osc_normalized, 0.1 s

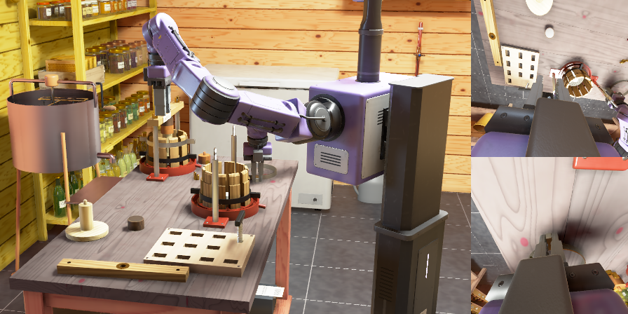R 501 -63 17, 9 -10 -99, 72 70 -1, 11. L 421 419 341, 0 0 -100, 53 -85 0, 27. Base. Camera -875 1520 712, 65 -70 -28, -73 -68 0

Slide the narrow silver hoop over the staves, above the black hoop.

[-0.053, -0.002, 0.119, 0.106, 0.099, 0.001, 0.99, -0.003, -0.019, -0.001, 0.009, -0.029, -0.069, 0.23, 0.000, 0.000, 0.000]
